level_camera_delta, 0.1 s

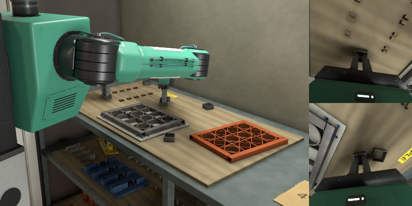R 49 528 1551, 0 100 -1, 13 1 99, 13. L -228 528 1632, 0 100 0, 77 0 -64, 13. Base. Camera 1422, 0 33 94, 100 -1 0

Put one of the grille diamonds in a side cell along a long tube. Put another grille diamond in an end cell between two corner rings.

R500482500500500500504 L500482499500500500504
